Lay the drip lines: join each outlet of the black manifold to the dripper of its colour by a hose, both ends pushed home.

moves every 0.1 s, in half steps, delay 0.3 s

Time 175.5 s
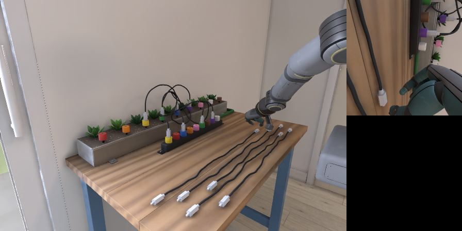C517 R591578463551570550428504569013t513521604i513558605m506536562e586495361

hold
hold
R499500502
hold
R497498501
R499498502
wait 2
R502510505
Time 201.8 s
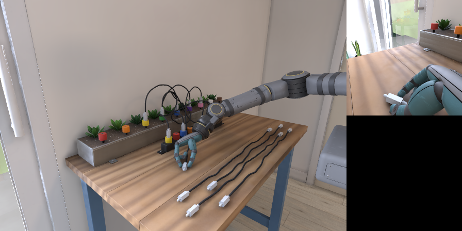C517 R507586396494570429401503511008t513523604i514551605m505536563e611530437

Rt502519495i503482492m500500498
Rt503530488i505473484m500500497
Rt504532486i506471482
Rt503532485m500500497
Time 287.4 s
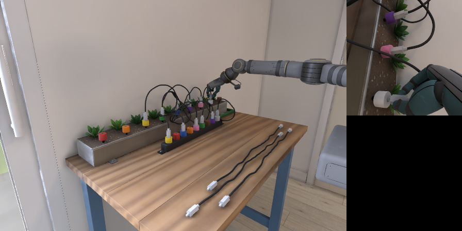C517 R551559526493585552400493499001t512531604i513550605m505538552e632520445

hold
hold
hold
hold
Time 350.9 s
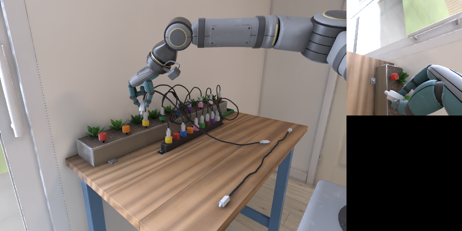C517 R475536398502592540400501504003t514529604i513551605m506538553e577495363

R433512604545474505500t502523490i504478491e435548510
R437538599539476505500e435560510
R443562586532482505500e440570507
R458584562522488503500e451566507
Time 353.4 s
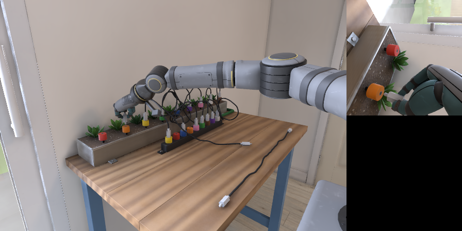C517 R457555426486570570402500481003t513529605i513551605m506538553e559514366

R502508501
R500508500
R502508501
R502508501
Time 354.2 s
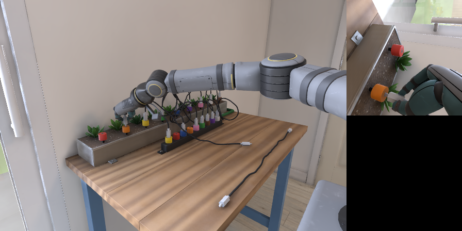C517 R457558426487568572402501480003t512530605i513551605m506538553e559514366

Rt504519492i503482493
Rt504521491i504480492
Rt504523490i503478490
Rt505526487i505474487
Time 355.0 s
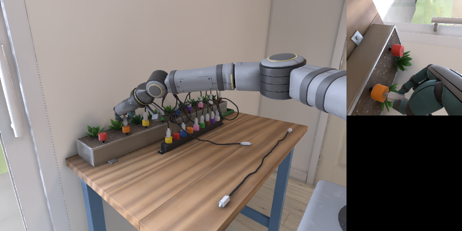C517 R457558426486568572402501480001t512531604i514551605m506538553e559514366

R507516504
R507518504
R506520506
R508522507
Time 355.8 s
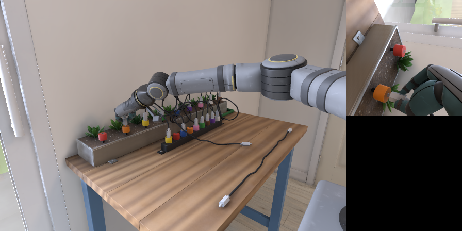C517 R457559426485568572402500480000t511533603i513552605m506538553e559515366

hold
R503508503
R500500500t506523489i505474488
Rt502508497i501491497
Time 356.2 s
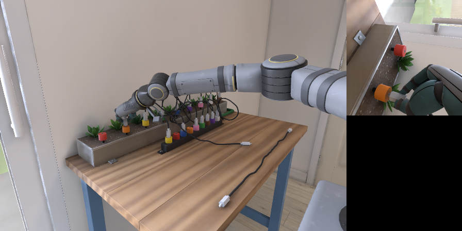C517 R457559426485568572402500480000t511533603i513552605m506538553e559515366

Rt499500500i500501500
Rt499499500
Rt500499500i500502500
Rt500498500i500501500
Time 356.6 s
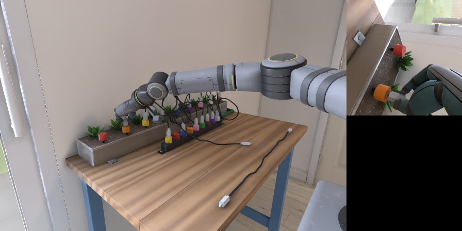C517 R457559426486568572402501480002t512531603i513553605m506538553e559514366

Rt500497500i500503500
R500498500
Rt501496500i500501500m500500501
Rt501496500i500498500m500499505
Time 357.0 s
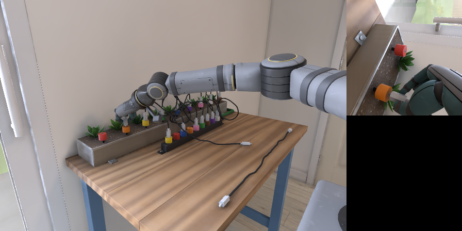C517 R457559426487568572402501481006t511529604i513556606m506538553e559514366

Rm500498506
R500492500499500504500t501497501
R497484501500500506500m500498503
R497476501499500510500m500499503
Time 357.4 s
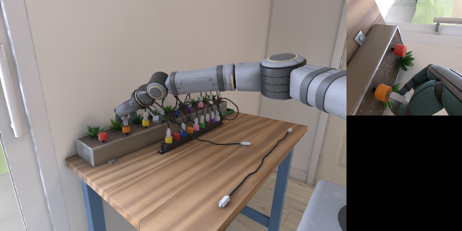C517 R457559426487569572402501480009t511525604i513556606m506537556e559514366

R496474501499500510500m500500502e510502501
R497480501
Rm500501501
hold
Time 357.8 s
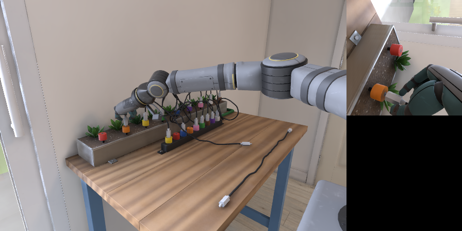C517 R457556426484568571402497481010t512523605i513556606m506535560e560514366

R500498500m500501501
hold
Rm499501501
hold
R503502503
R505502504t500504500i500496500
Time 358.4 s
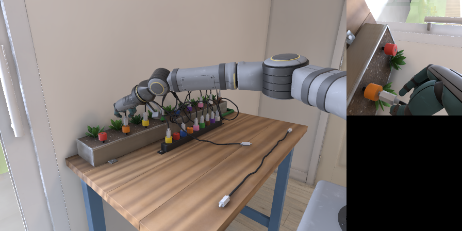C517 R456555426483568571402496481011t512523605i513555606m506536561e560514366

R505504504t501506500i501494500
Ri501494500
Rt501505500i501493500
Rt500505500i500494500
Rt500501499i500497499
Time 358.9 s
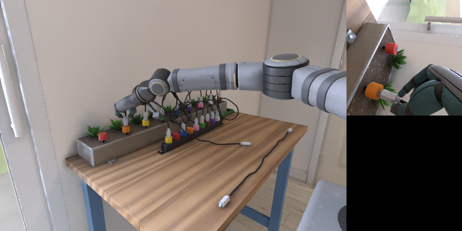C517 R457555426483568571402496480004t513527605i513551606m505537562e561514367

Rt500508497i501492496m500500499
Rt502514494i503486493m501500497
Rt502518493i503483492
R499500497i503483493
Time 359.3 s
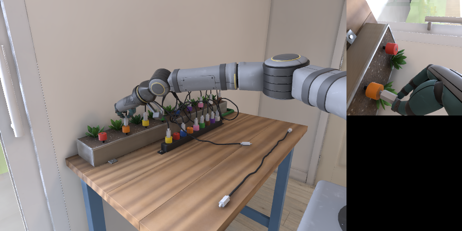C517 R457555426483568571402496481001t513529605i513548606m505537562e561514367

R499502496m500500497
R499506496
R501508498m500500497
R502512501m500500497
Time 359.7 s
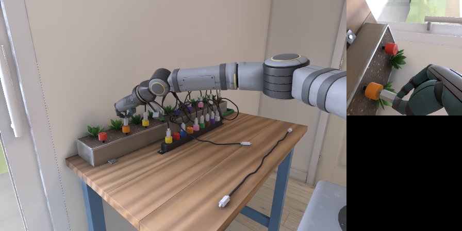C517 R457555426483568571402495481000t514531604i515546605m506537559e561514366

R501516503
R501520503
R503522503m500500498
R502526505498500499500
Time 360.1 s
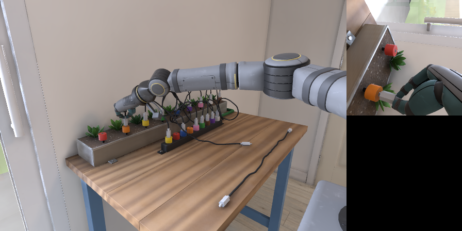C517 R457555426482568571402495480000t513531604i515546605m506537555e561514367

R504528506
R504530508
R506534508
R505536510
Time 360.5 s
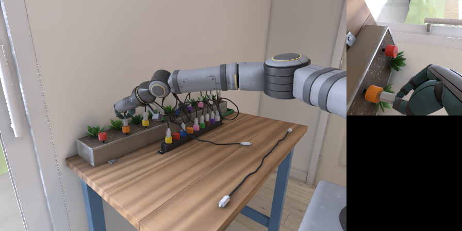C517 R456556425481568571402494480000t512531604i515546605m506537553e561514367

R507538511
hold
R506532508
hold
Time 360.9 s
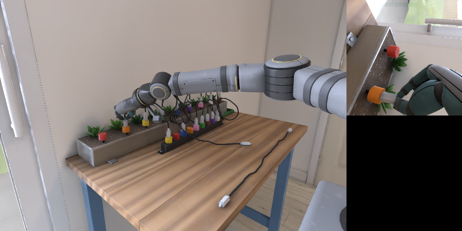C517 R456557425481567571402493480000t511532603i514546605m506537553e561515367

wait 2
R503516503
R501504498m500501499
R501500496t503509497i501490496m500500501
Rt502498500i500501499m500500504
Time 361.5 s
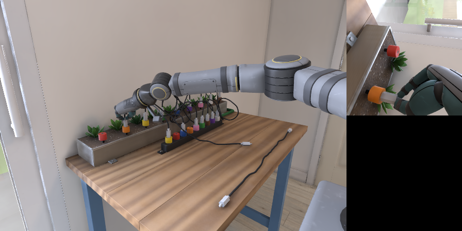C517 R456557425481567571402493480000t511532603i514547605m506537553e561515367

Rt501490501i498509500m500500506
Rt501489501i499510500m500499505
Rt501489501i499511500m500500502
Rt500495500i499506500m500500502
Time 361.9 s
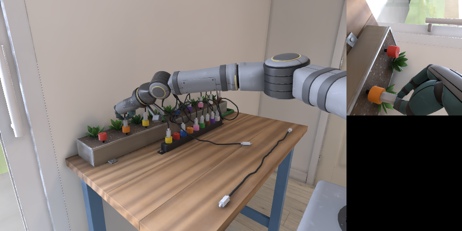C517 R457557425482568571402495480000t512531603i514548605m506537555e561514367

Ri500501500
R501496498
R505484487t500501500m500500502
R508468471e523480501
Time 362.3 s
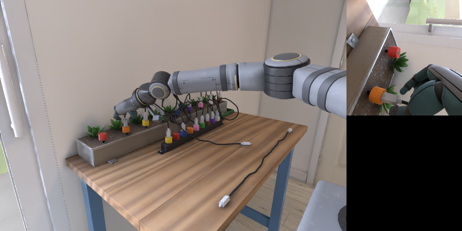C517 R457557425482568571402495480015t513521604i512559605m506537559e561514367

R514444452e535464502
R519424439m499500502e543450498
R527400433500502500500e547434493
R535386434500508500500e549426485
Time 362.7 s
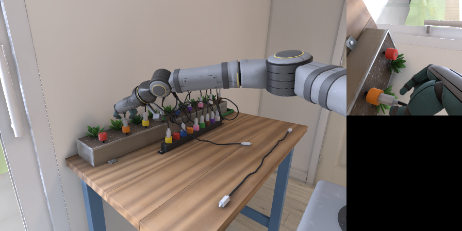C517 R457554423482568571402495480014t513521604i513558605m506537561e562513367

R551382444501518498500e550420479
R571392454499530497500e552418471
R594430471499542497500e561430470
R613474484499550497500e567446472
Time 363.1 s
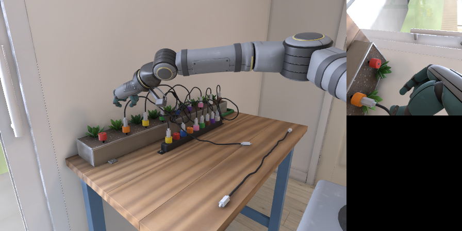C517 R462537412485568572401495483013t513522604i513558605m505537563e571501365

R620512495499552497500
R618534502499554497500
R611540509499554497500
R606540511499554497500
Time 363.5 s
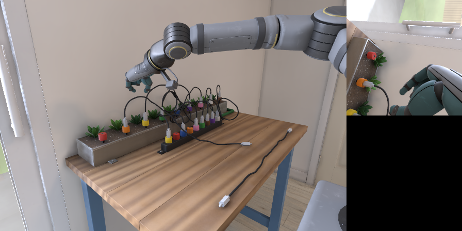C517 R479529408502568573400496506013t513522604i513558605m505537563e581491361

R603536514497554497500e525490489
R601530520497554497500e520494492
R600526524497556497500e516496495
R598522529499556497500
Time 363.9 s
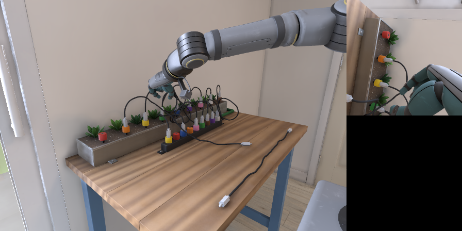C517 R496535409523569569406497534013t513522604i513558605m505537563e587488358

R596516533498554499500
R596512535498554499500
R595510537498554499500
R595508539498554499500e504502499
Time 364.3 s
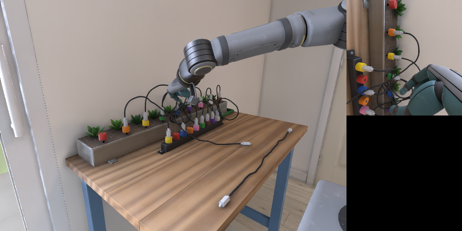C517 R510539412540569560418499557013t513522604i513558605m505537563e589488358

R596508541496554499500e506506502
R598508542496554499500e507510504
R602510541496554499500e508510503
R606512543498554499500e507510504
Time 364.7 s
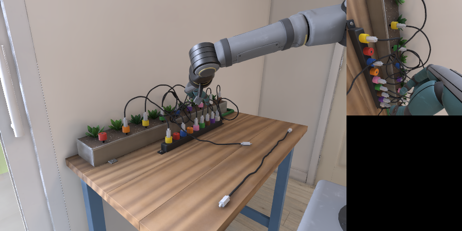C517 R527540418557570543440500580013t513522604i513558605m505537563e591487357

R608520543498554499500e508516507
R609532546498554499500e507522511
R603558544498554499500e501538522
R592586540498552499500e495552528
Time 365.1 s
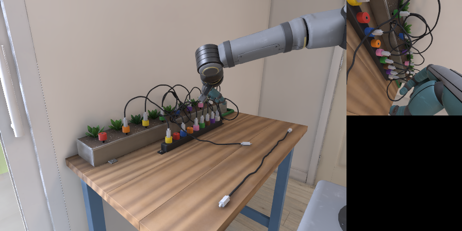C517 R543542424567570523465502594013t513522604i513558605m505537563e592489357

R576612532498548499500e486566535
R559628526498542499500e479576535
R546630520500530500500e483574530
R535622514500518500500e490570524
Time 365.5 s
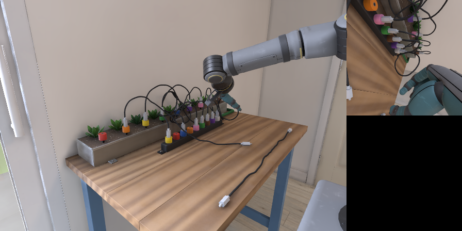C517 R559553430571571503493503600013t513522604i513558605m505537563e592496361

R528600510
R521580507
R513552505
hold
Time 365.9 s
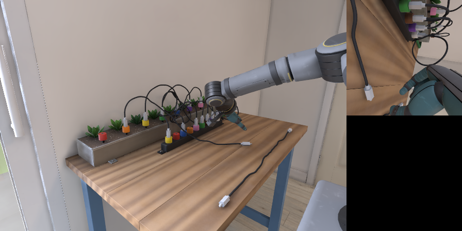C517 R565573433571570493507503600013t513522604i513558605m505537563e590506365

hold
hold
hold
R502508501
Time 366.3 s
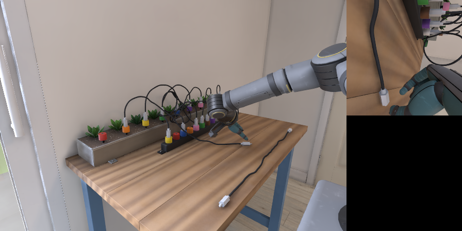C517 R567579433571571493507503600013t513522604i513558605m505537563e590510366

R502520501
R504532501
R502536501
R502534501
R500528500
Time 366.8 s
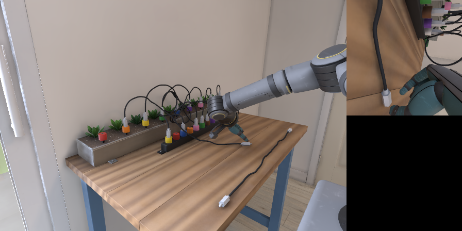C517 R567581433570571493507503600013t513522604i513558605m505537563e589511366

hold
hold
R501504498
Rt500502500i500499500
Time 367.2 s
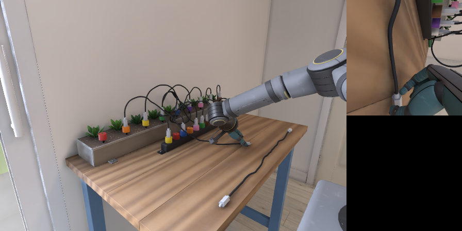C517 R567586433571571493507503600013t513522604i513557605m505537563e588513367

Rt500504500i500496500
hold
Rt500504500
Rt500503500i501495500
Rt500503500i501494500
Rt500503500
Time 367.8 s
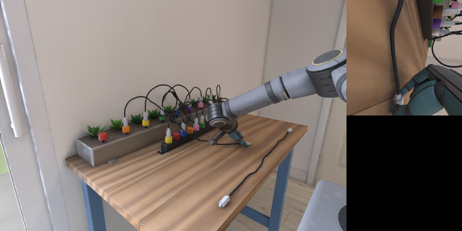C517 R567586433571571493507503600010t513524604i512557605m505537563e588513367

Rt500503500i501493499
Rt500503500i501492499
Rt500499500i501495499
Rt501511496i503484495m500500498
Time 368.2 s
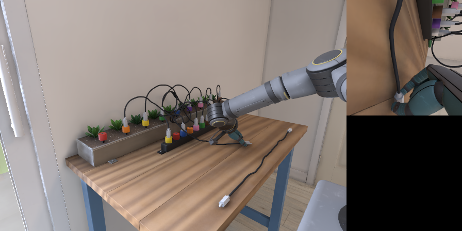C517 R567586433571571493507503600006t513528604i512555606m505537563e588513367

Rt503523489i505474488m500500497
Rt504531484i507467483
Rm500500497
hold
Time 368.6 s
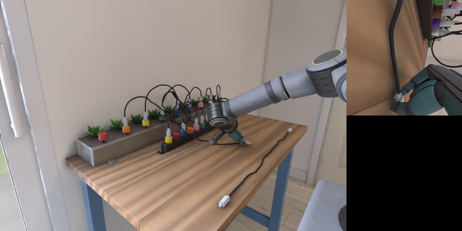C517 R567586433571571493507503600004t513528604i513553606m505537562e588513367

Ri506470483m500500497
hold
Rm500500497
hold
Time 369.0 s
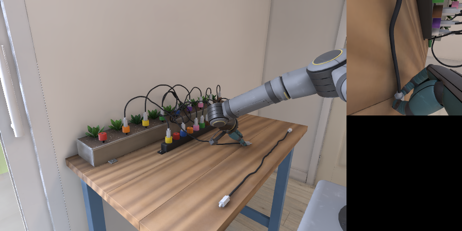C517 R567586433571571493507503600001t513531603i513551605m505537558e588513367

R501500498t503527486i506471484m500500498
R498484499t503525488i506473486m500500498
R498462499499502502500t502524488i505474487m500500498e510484495
R497434503499504508500t502521491i504477490m500500498e518472491
R496414507501508515500t501513495i503485494m500501498
R494406511504512527500t500509497i501489496
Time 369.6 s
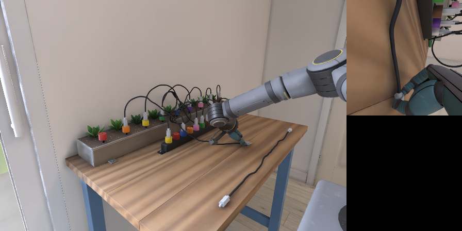C517 R567585433571571493507503600001t514530604i513551605m505537555e589512367

R492404512507516536500
R487410513507518542500i501490497e534468482
R485416512508520545500
R480424510510520546500
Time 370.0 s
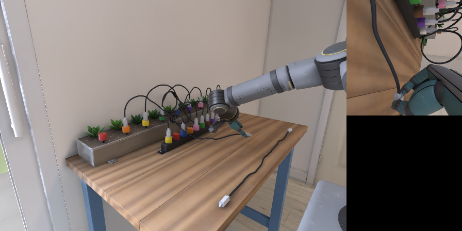C517 R566573434564577491511503599003t514529604i513551605m505538553e593506365

R476432509512522546500
R471438505512520544500
R467444504514522545500
R463448502515520543500
